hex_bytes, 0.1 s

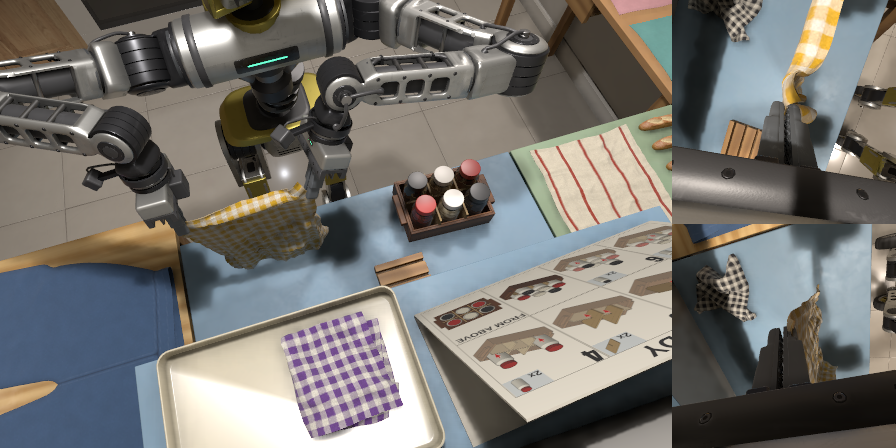R -297 693 293, 7 97 -25, -27 26 93, 2. L -72 693 360, -27 89 -36, -37 24 90, 3. Base. Camera 1849, -4 92 39, 100 4 0

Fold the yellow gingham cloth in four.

800800800800800800FFF800800800800800800FFF800800800
